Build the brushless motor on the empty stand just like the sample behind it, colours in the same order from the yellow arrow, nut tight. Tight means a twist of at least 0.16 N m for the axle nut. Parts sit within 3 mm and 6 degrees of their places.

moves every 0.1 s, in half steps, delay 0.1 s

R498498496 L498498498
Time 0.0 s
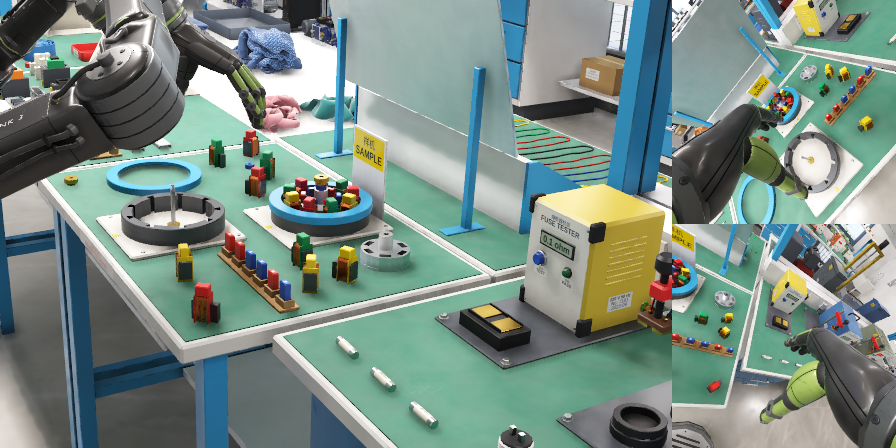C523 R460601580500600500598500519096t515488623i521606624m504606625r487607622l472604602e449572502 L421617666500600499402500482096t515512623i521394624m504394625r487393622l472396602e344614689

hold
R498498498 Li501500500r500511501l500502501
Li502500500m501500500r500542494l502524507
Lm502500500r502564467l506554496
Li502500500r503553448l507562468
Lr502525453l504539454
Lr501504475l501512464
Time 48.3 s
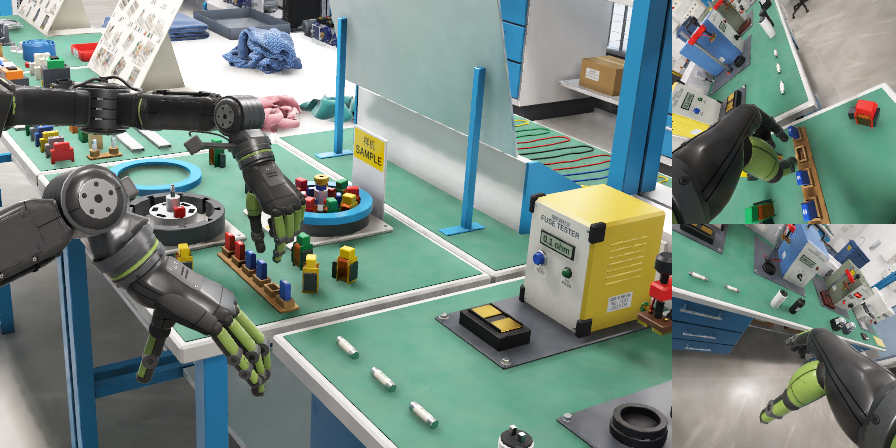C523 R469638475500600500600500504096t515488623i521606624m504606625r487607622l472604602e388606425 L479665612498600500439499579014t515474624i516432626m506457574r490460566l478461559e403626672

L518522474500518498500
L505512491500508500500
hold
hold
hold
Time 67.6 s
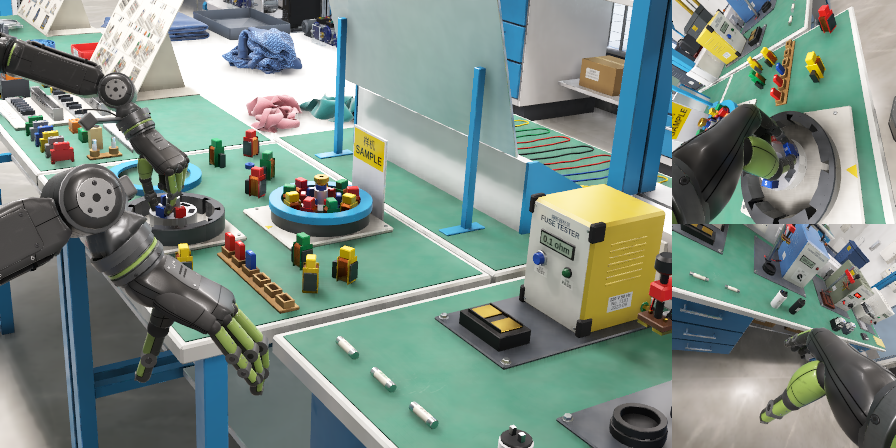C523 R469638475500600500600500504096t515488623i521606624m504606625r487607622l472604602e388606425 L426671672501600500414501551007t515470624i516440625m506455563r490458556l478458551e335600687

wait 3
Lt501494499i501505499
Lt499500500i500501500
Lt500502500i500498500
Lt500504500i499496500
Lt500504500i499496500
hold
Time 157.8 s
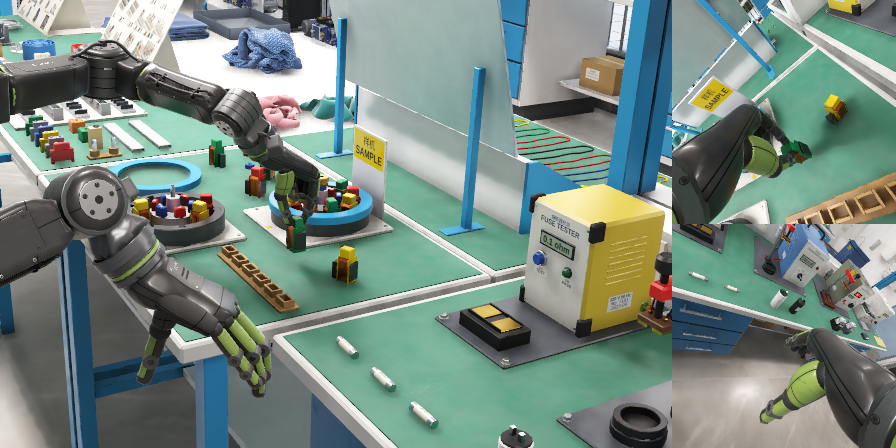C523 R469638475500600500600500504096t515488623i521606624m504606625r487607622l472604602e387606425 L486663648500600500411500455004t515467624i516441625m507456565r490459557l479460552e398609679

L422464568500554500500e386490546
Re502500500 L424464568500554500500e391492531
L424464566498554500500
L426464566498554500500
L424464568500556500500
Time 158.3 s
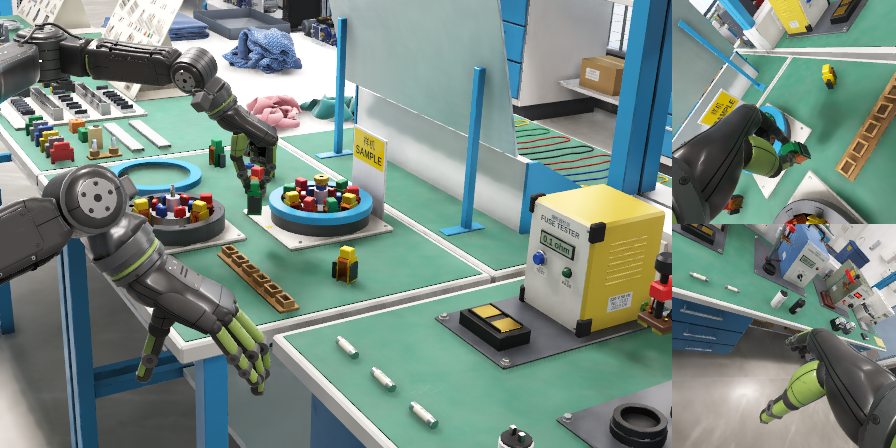C523 R469638475500600500600500504096t515488623i521606624m504606625r487607622l472604602e387606425 L467654666500600500400500502004t515467624i516441625m507455563r490458556l478459551e369606689

L424468566500556500500
L424476568500556500500
L422488568500556500500
L432510559500550502500
L448532545500538502500
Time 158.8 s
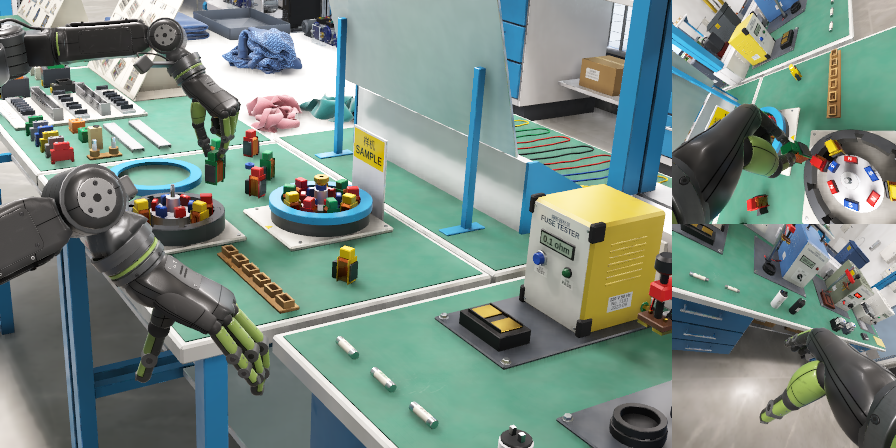C523 R469638475500600500600500504096t515488623i521606624m504606625r487607622l472604602e387606425 L447647685501600500414501551004t515467624i516441625m507455563r490458556l478459551e353606690

L469548527500524502500
L485552512
L496538502500504502500
L498518500
L500502498500500500500
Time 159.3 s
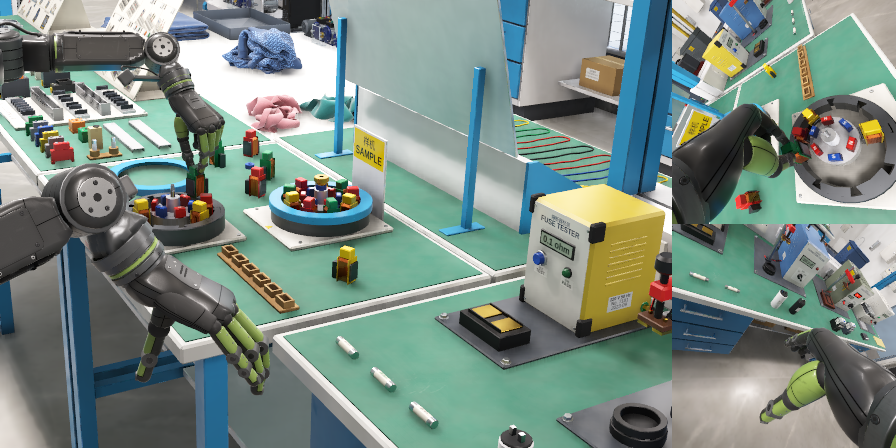C523 R469638475500600500600500504096t515488623i521606624m504606625r487607622l472604602e387606425 L440658692501600499425501567004t515467624i516441625m507455563r490458556l478459551e352607690

hold
hold
hold
hold
L502496498
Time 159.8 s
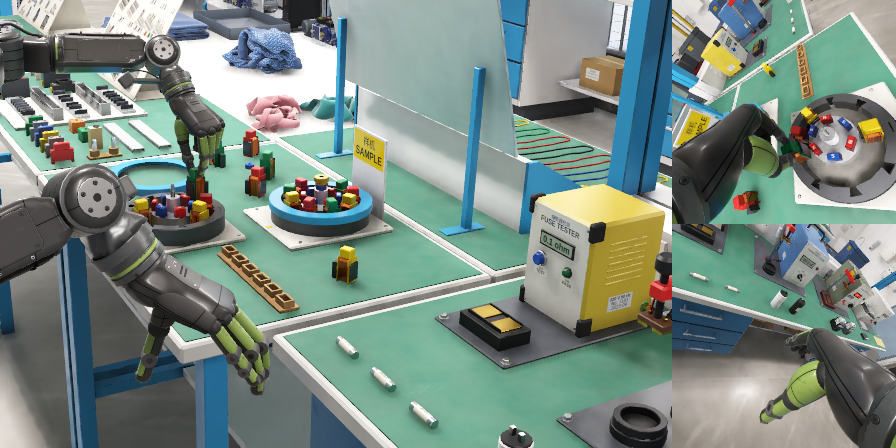C523 R469638475500600500600500504096t515488623i521606624m504606625r487607622l472604602e387606425 L440659692501600499425501567004t515467624i516441625m507455563r490458556l478459551e352607690

hold
hold
hold
L500500498500498498500t502488496r499499500
L502504498500496496500
L500510498
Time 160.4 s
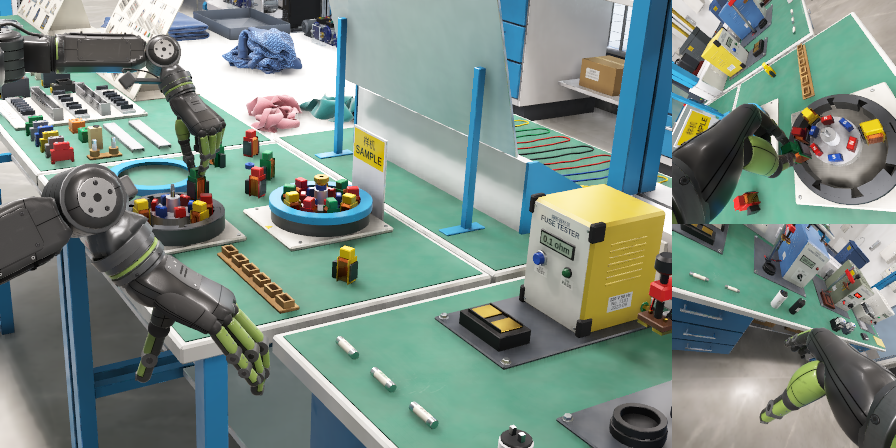C523 R469638475500600500600500504096t515488623i521606624m504606625r487607622l472604602e387606425 L440659692501600499425501566004t515467624i516441625m507455563r490458556l478459551e352607690

L500516498
L500524498
L500528498
L500528500
L500524500
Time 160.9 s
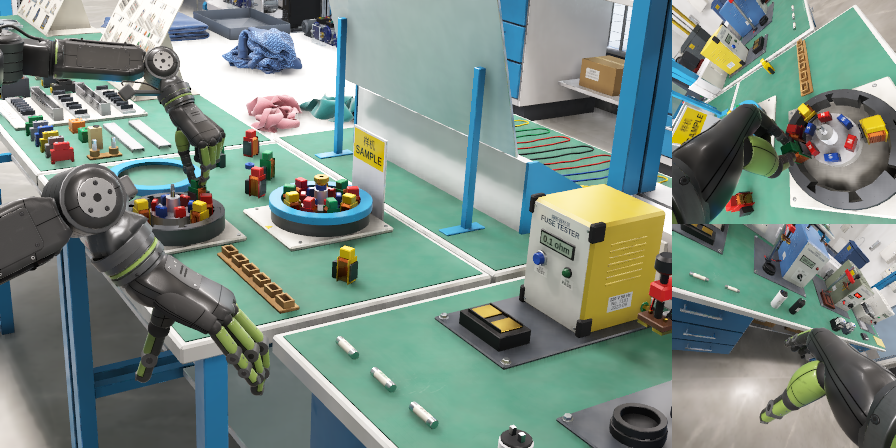C523 R469638475500600500600500504096t515488623i521606624m504606625r487607622l472604602e387606425 L440665691502600499424502565004t515467624i516441625m507455563r490457556l478459551e351608690

L500514498
hold
L498498500502500500500
hold
hold
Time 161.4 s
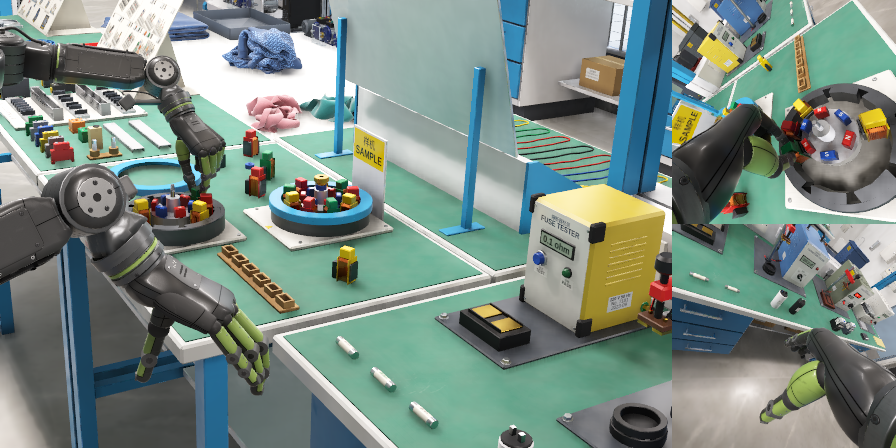C523 R469638475500600500600500504096t515488623i521606624m504606625r487607622l472604602e387606425 L440668691502600499424502565004t516467624i516441625m507455563r490457556l478459551e352608690

Lt501491498i501508498
L500496498t500497499i500503499
L500490498t500501500i500499500
L500482500t500503500i500497500
L502466498500498500500t500505500i499495500
L509454491500494500500t500506500i499493500m500501505r500501502l500500503
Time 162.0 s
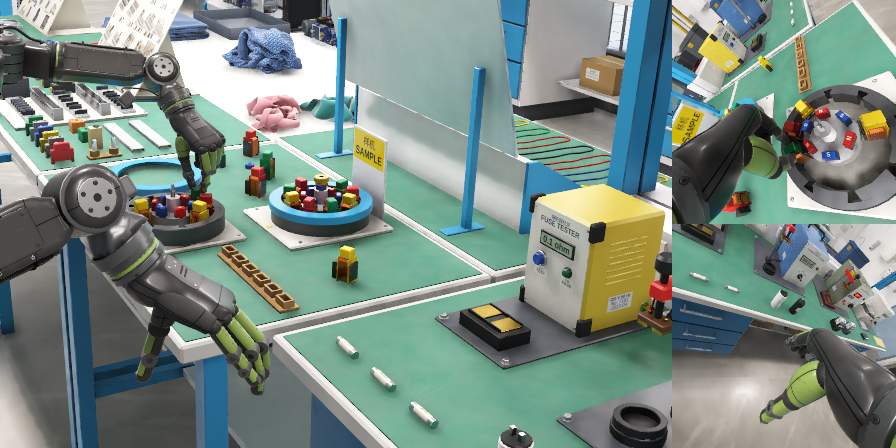C523 R469638475500600500600500504096t515488623i521606624m504606625r487607622l472604602e387606425 L440666692502600500424502565007t515469624i516438625m507455563r490457556l478459551e351608690

L528458475500482500500t500504500i500495500m500501504r500502506l500501503
L548472459500468500500m499501508r500501504l501502506
L565486443500456502500m499500504r500501503l500501504
L576496434500448502500m499499504r500500502l500500503
Re500502500 L581500430500446500500m500500502l500500502e554496501
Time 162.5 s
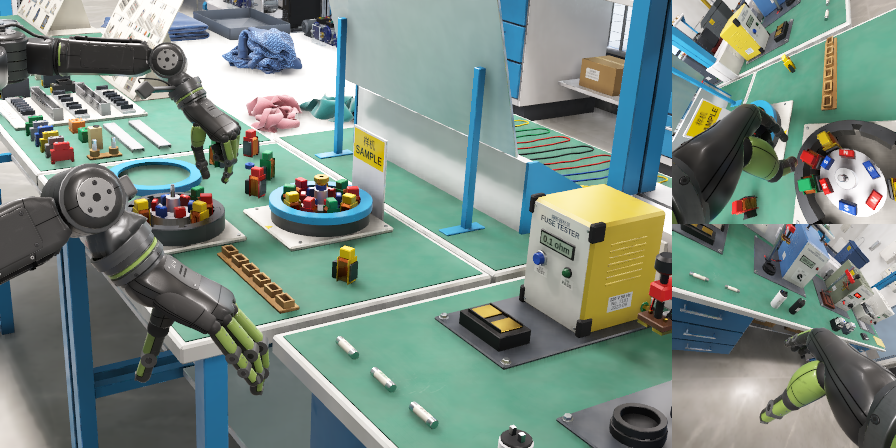C523 R469638475500600500600500504096t515488623i521606624m504606625r487607622l472604602e387606425 L451658682501600501409501542014t515474624i515432626m506456570r490459561l478460557e354607690

L581500430500444498500m500500502r500500502e566494499
L581500430500444498500m500500502r500500502e580496492
L581502430498444498500m500500502r500500502l501500501e595496485
L582502432500444500500m500500502r500500502
L582502432500444500500
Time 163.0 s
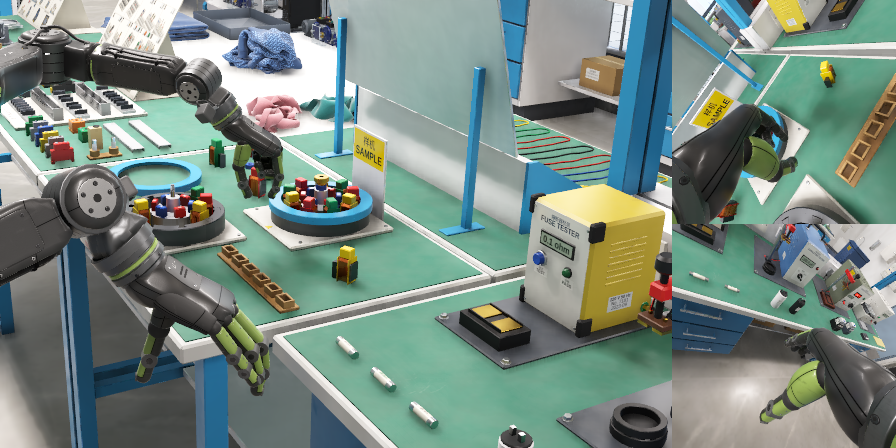C523 R469638475500600500600500504096t515488623i521606624m504606625r487607622l472604602e388606425 L473659662501600500400501493015t515474624i516432626m506456573r490459564l478460559e374606689

L582504432500444500500m500500501l500501501
L580504432500444500500r500501501
L578502432500444500500e619498426
L578502432500444498500e615496408
L578502434500444498500e610500395
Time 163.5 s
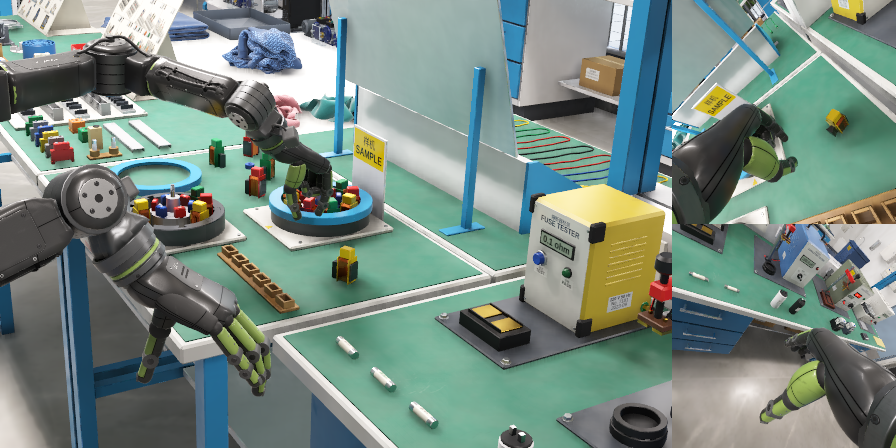C523 R469638475500600500600500504096t515488623i521606624m504606625r487607622l472604602e388606425 L495660644500600500417500444015t515474624i516432626m506456574r490460566l478461560e405607674

L574506436500448500500e597506386
L555516450500460500500
L533524469500474500500
L513518489
L502504500500496498500
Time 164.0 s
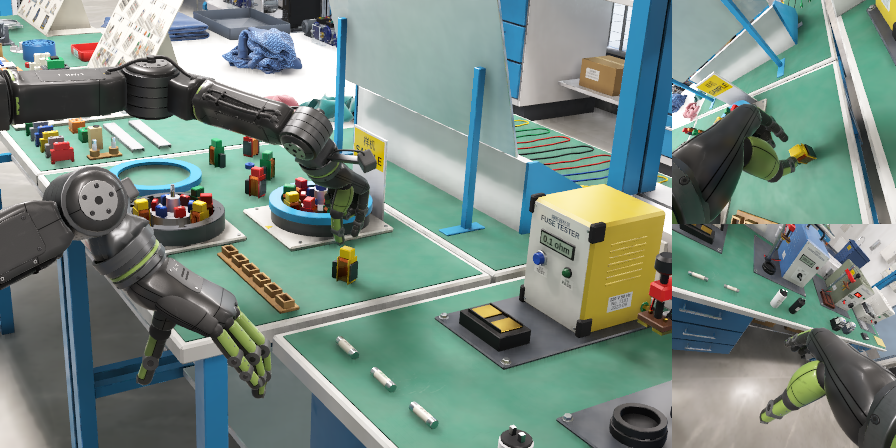C523 R469639475500600500600500504096t515488623i521606624m504606625r487607622l472604602e388607425 L510664630499600500442500418015t515474624i516432626m506456574r490460566l478461560e427609648

hold
hold
hold
hold
hold
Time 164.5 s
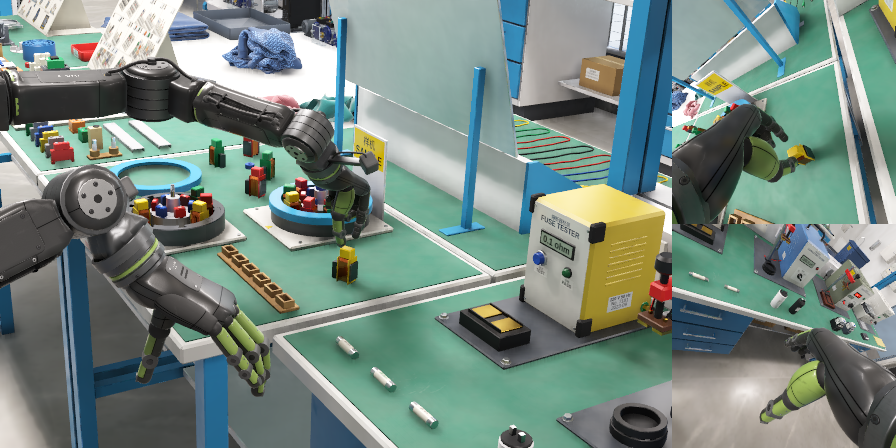C523 R469638475500600500600500504096t515488623i521606624m504606625r487607622l472604602e388607425 L510665630500600500443500418015t515474624i516432626m506456574r490460566l478461560e427609647

L496500502
hold
L498498502
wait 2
L496508502t500503500i500498500
L494520505498502500500
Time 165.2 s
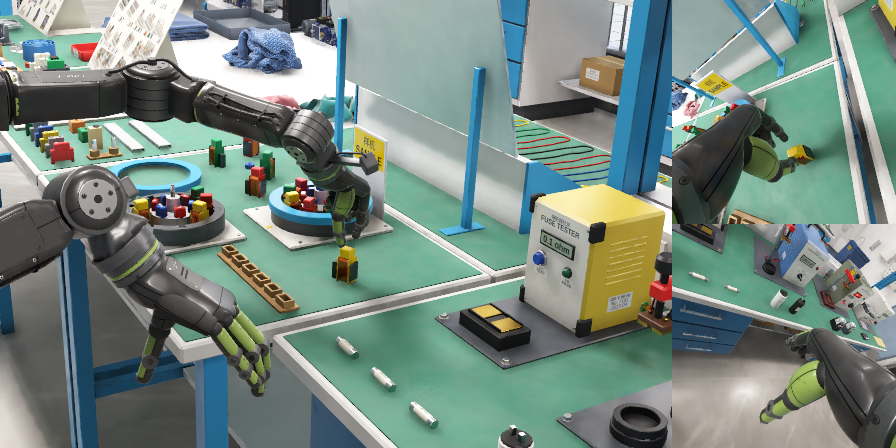C523 R469638475500600500600500504096t515488623i521606624m504606625r487607622l472604602e388607425 L510665630500600500443500418015t515474624i516432626m506456574r490460566l478461560e427609647

L495526507t500502500
L496522504i499499500
L498514502
hold
L498498500
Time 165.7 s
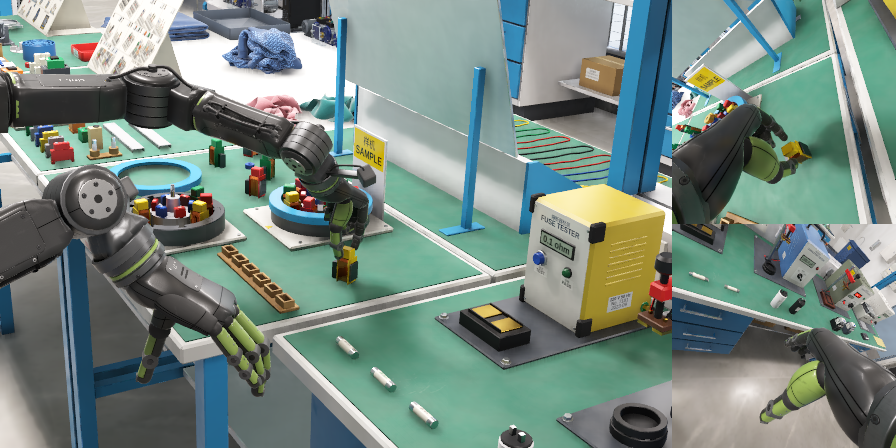C523 R469638475500600500600500504096t515488623i521606624m504606625r487607622l472604602e388607425 L510671631500600499442499418018t515476624i515430626m506456574r490460566l478461560e427612648

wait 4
L496498502
hold
hold
hold
Lt500495500i500506500
hold
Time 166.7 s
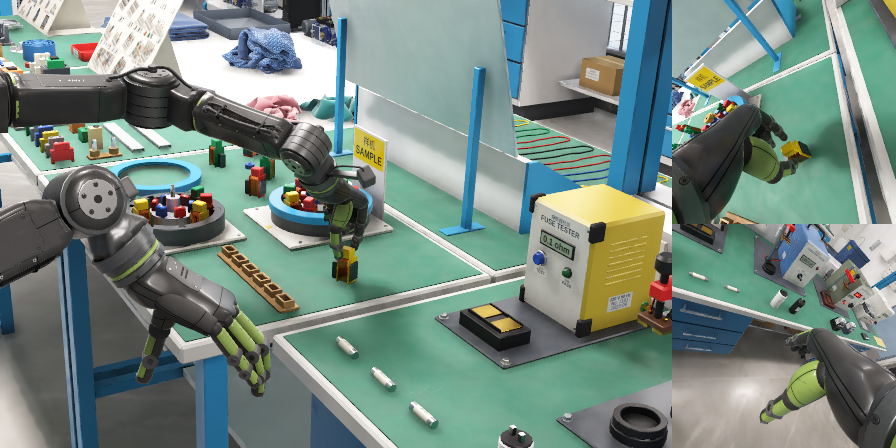C523 R469638475500600500600500504096t515488623i521606624m504606625r487607622l472604602e388607425 L510671631500600499442499418018t515476624i515430626m506456574r490460566l478461560e427612648

Lt500495500i500506500
Lt500496500i501506500
Lt500496500i501506500
Lt500496500i501506500
Lt500496500i501506500
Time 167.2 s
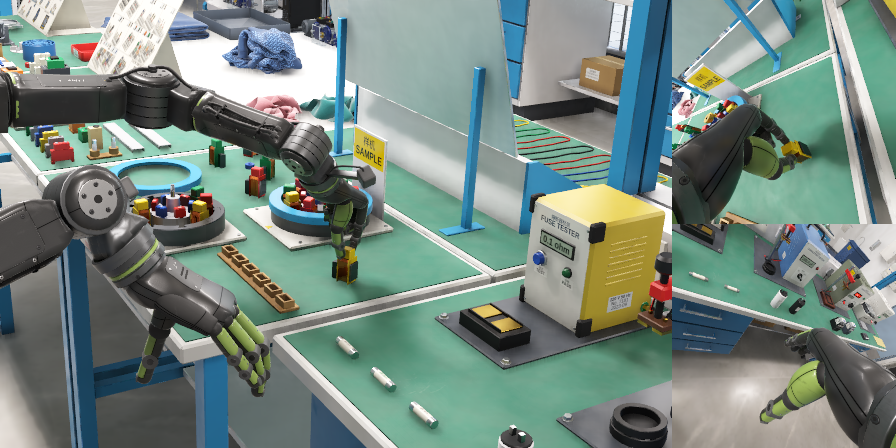C523 R469638475500600500600500504096t515488623i521606624m504606625r487607622l472604602e388607425 L510671631500600499442499418007t515469624i516439626m506456574r490460566l478461560e427612648

Lt500499500i500503499
Lt500495498i501507497m500500499r500500499l501499499
L498498500t500490497i501511496m500500497r500500497l501500497
Lt501488496i502512496
Lm500500497r500500497l501500497
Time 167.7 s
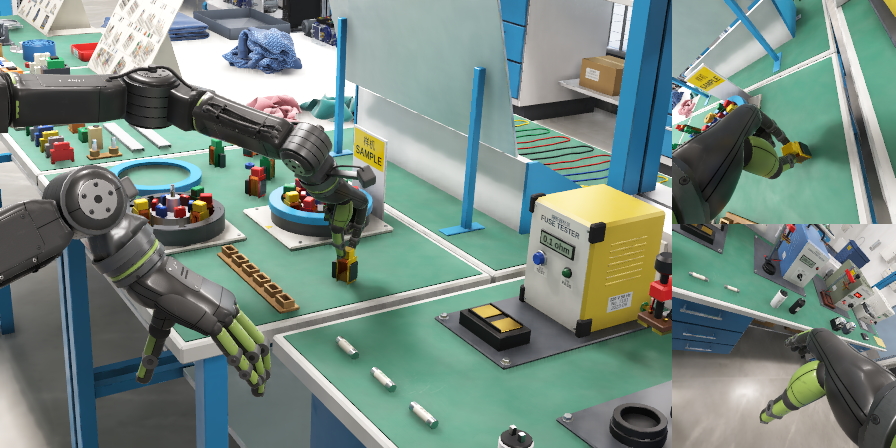C523 R469638475500600500600500504096t515488623i521606624m504606625r487607622l472604602e388607425 L510671631500600499442499418005t515468624i516442625m506456573r490460565l479461559e427612648

Lt502488496m500500497r500500497l501499497
Lm500500497
Lm500500497r500500497l500500498
Lm500500497r500499497l500500498
hold
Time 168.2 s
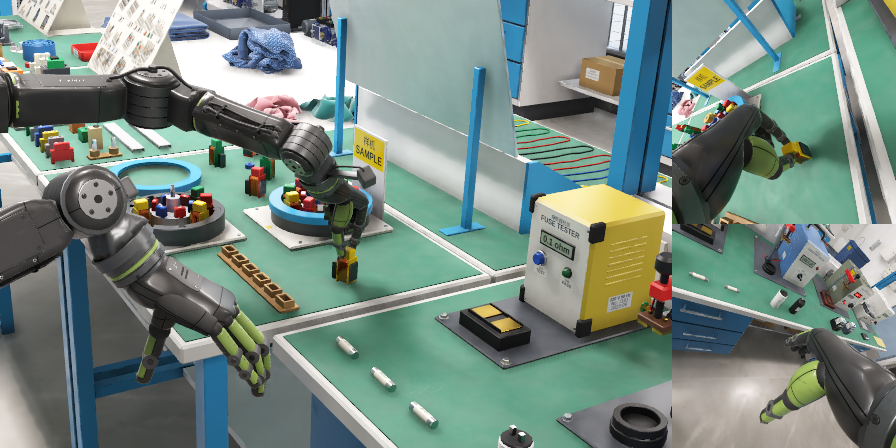C523 R469638475500600500600500504096t515488623i521606624m504606625r487607622l472604602e387607425 L510671631500600499442499418004t515468624i516442626m506456568r490460560l479460555e427612648

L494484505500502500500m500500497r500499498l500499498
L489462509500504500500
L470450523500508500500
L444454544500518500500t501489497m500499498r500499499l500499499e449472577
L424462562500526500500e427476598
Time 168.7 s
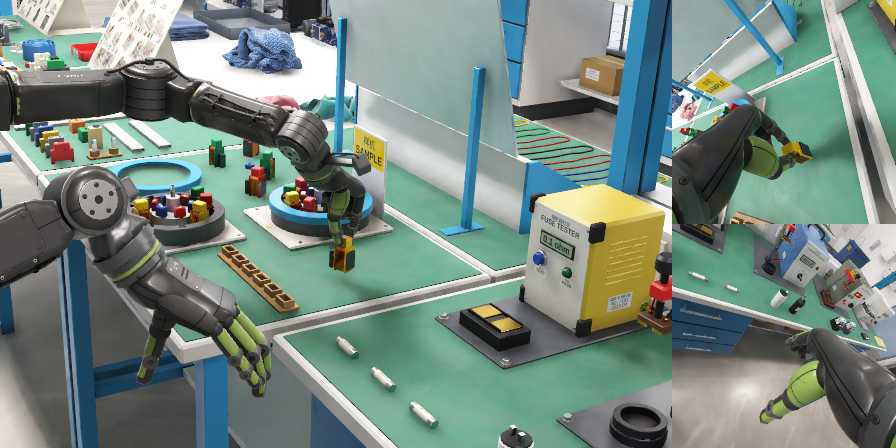C523 R469638475500600500600500504096t515488623i521606624m504606625r487607622l472604602e387607425 L507665633500600499440499420004t515468624i516442626m506456565r490459558l478460552e424609652

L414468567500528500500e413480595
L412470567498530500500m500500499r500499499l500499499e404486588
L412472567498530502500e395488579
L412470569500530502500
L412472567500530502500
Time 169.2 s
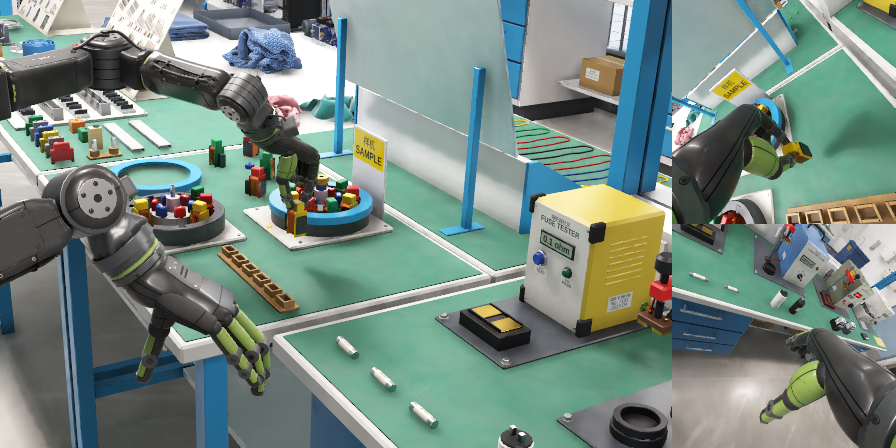C523 R469638475500600500600500504096t515488623i521606624m504606625r487607622l472604602e387606425 L486656651500600500421500438005t515468624i516442626m506455563r490458556l478458551e400604677

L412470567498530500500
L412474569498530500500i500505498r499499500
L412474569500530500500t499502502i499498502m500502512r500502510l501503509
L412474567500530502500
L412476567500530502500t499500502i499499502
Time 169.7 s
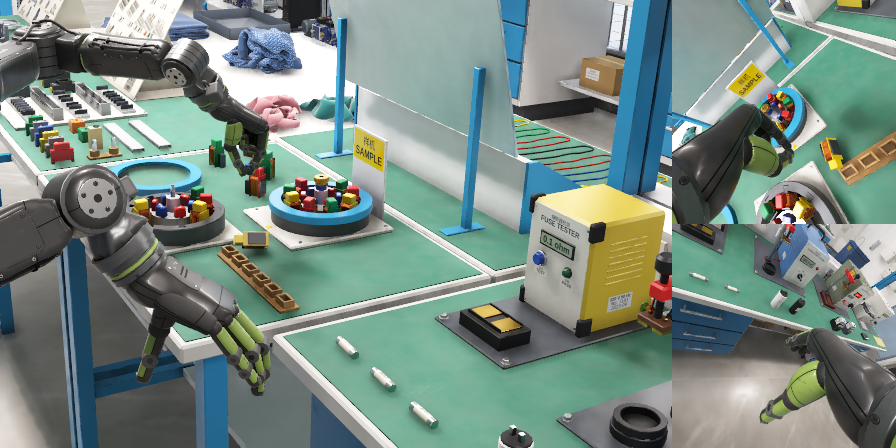C523 R469638475500600500600500504096t515488623i521606624m504606625r487607622l472604602e388606425 L463649669500600500407500463000t516461623i517449624m507456565r490458558l478459552e368605690

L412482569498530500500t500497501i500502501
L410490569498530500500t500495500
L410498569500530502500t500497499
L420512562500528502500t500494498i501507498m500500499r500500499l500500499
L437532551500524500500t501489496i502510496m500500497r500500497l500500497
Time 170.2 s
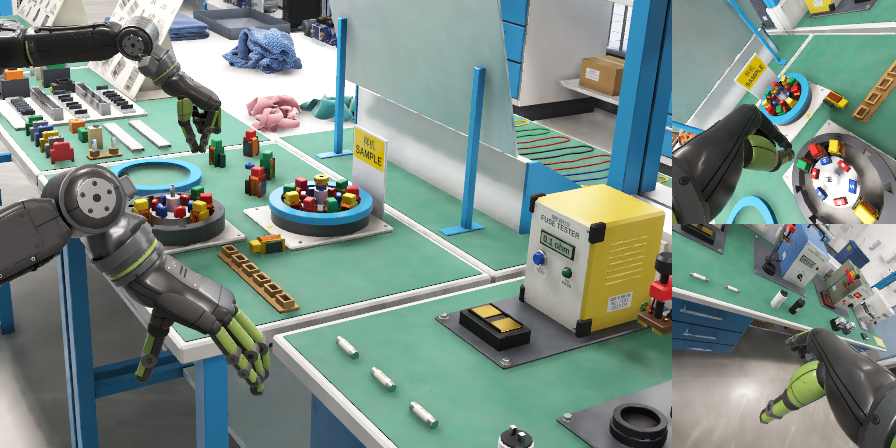C523 R469638475500600500600500504096t515488623i521606624m504606625r487607622l472604602e388606425 L437646690499600500400499492000t515461625i517449626m506457575r490460566l479461560e337607688

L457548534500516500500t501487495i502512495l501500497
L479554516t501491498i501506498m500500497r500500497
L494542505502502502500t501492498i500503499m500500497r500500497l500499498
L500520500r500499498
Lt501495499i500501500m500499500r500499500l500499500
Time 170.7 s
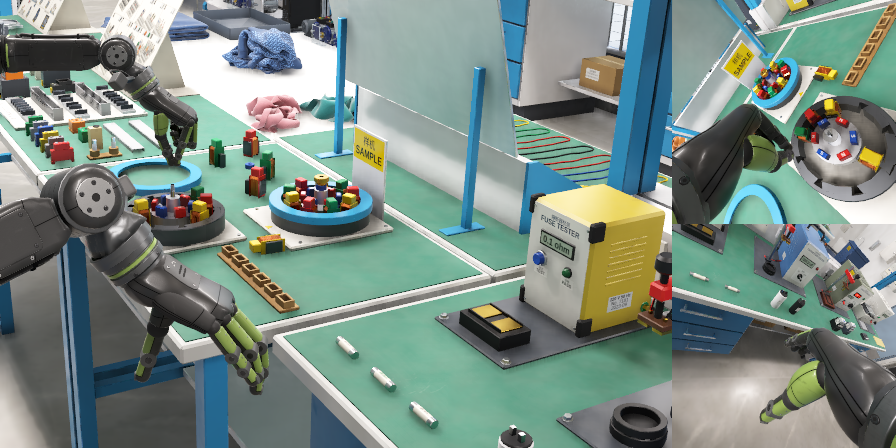C523 R469638475500600500600500504096t515488623i521606624m504606625r487607622l472604602e388606425 L430657696499600499400499502000t514461625i517451625m507457571r490460562l479461556e332607686

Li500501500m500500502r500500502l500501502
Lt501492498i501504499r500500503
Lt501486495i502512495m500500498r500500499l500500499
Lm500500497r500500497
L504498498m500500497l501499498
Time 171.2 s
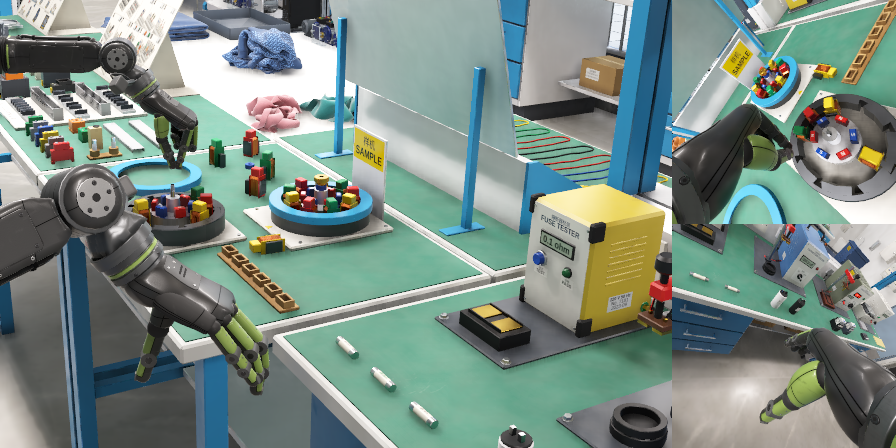C523 R469638475500600500600500504096t515488623i521606624m504606625r487607622l472604602e388606425 L430657696499600500400499502000t514459625i517449625m507457570r490459563l478460556e332607687

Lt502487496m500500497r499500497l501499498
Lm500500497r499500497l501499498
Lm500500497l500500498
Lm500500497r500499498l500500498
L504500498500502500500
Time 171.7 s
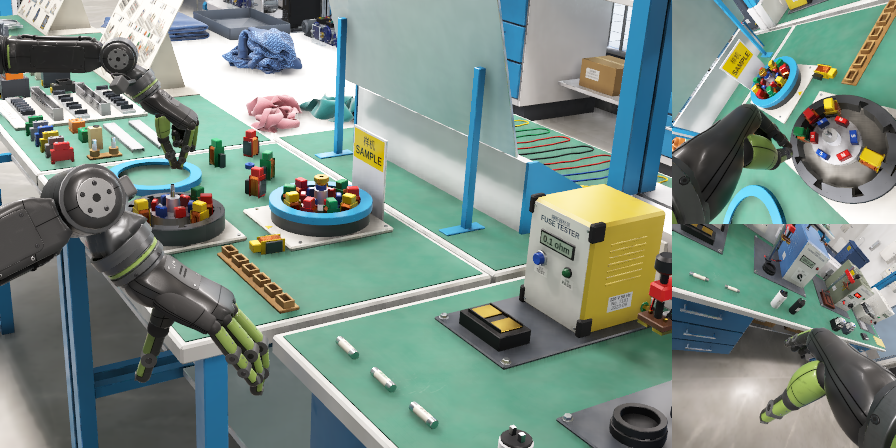C523 R469638475500600500600500504096t515488623i521606624m504606625r487607622l472604602e388606425 L430657696499600500400499502000t514458625i517449625m507457565r490459558l479459553e332607687

L518500482508514499500t502495497i501505498m500500501r500500501l500500501
L533500465516528498500t501509500i499491501m500500506r500500504
L547500449524540496500t501519500i498479501m500500509r500502505l501501506
L558502438529548493500t501519500i499481500m500500508r500501507l500500504
L560504436531550491500t500513500i499487499l500500503
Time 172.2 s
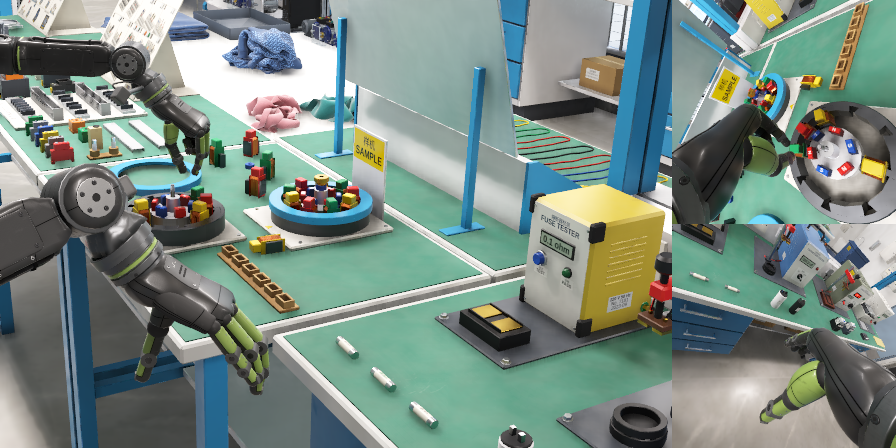C523 R469638475500600500600500504096t515488623i521606624m504606625r487607622l472604602e388606425 L438658688503599513403500525008t515469625i515436626m507457571r490460562l479460556e337607688

L560504436529552487500l500500502
L558508436527552485500
L556518436526552483500
L556528438524552480500l500501501e547502505
L556536438522552476500e549502505
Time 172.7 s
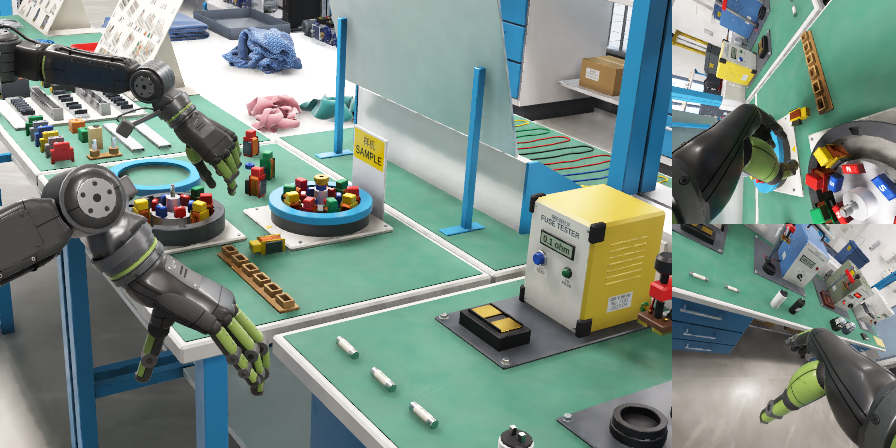C523 R469638475500600500600500504096t515488623i521606624m504606625r487607622l472604602e388606425 L454661671528591531426500567020t515478624i515429625m507457574r490460566l478460559e350607690

L555542442520550474500e551504503
L551544447516546474500
L536544462510534481500
L520540478507520489500
L509524491503510494500
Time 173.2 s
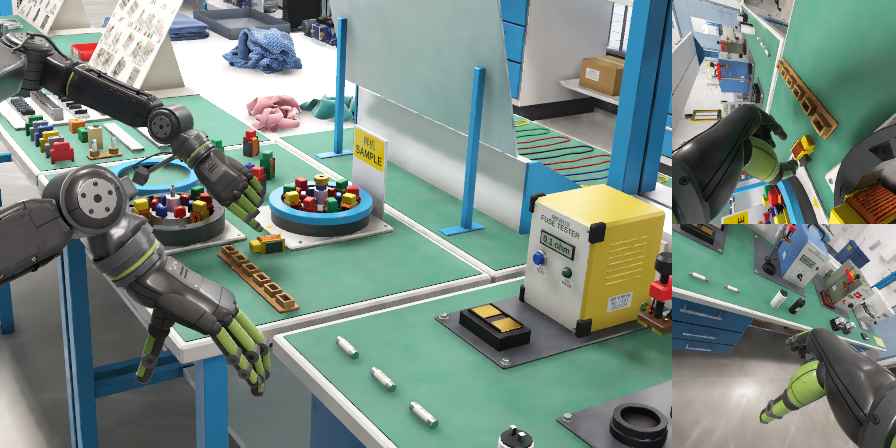C523 R469638475500600500600500504096t515488623i521606624m504606625r487607622l472604602e388606425 L468672657557578526457501590020t515478624i515428625m507457574r490460566l478461560e363609690

L502508496
hold
hold
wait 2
L498498500
L496498500
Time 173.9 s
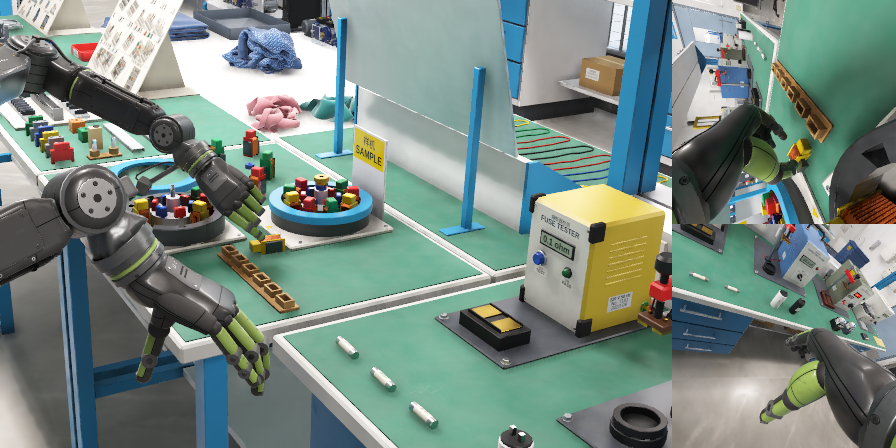C523 R469638475500600500600500504096t515488623i521606624m504606625r487607622l472604602e388606425 L469674656559577525460501592020t515478624i515428625m507457574r490460566l478461560e365611690

hold
hold
hold
L500504500
L500510500500502500500
L500516500
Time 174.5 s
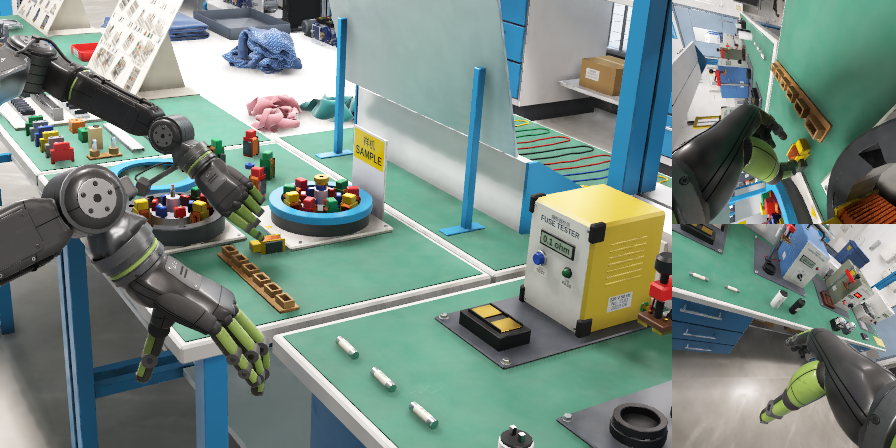C523 R469638475500600500600500504096t515488623i521606624m504606625r487607622l472604602e388606425 L468675656559577525460501592020t515478624i515428625m507457574r490460566l478461560e365611690

L500520500
L498522498
L498518498
L500514500
L500510500
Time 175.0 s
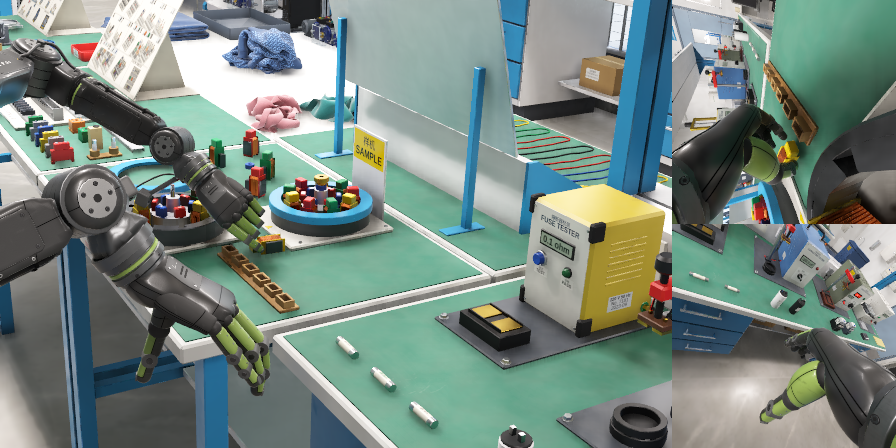C523 R469638475500600500600500504096t515488623i521606624m504606625r487607622l472604602e388606425 L468680656559577524461501592020t515478624i515428625m507457574r490460566l478461560e366612690

hold
L498500500
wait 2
Lt500495500i500504500
hold
Lt500495500i500504500
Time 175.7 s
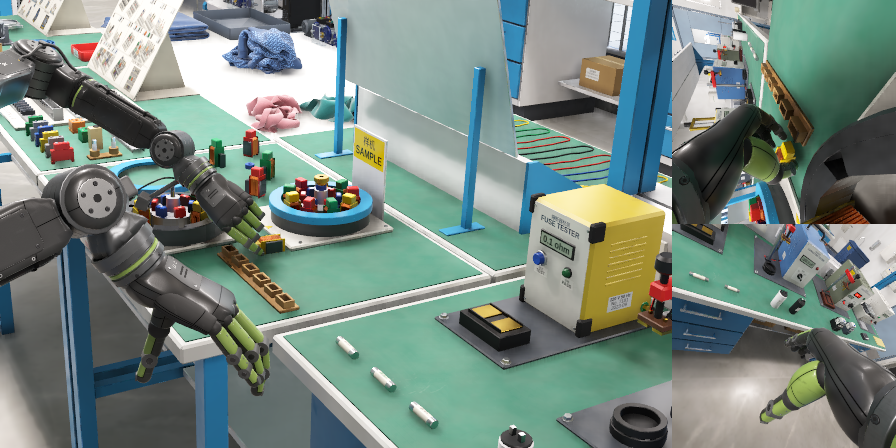C523 R469638475500600500600500504096t515488623i521606624m504606625r487607622l472604602e388606425 L468682656559577525461501592019t515477624i515429625m507457574r490460566l478461560e367613690

Lt500496500i500504500
Lt500496500i500504500
Lt500496500i500504500
Lt500496500i500504500
Lt500501500i500505500
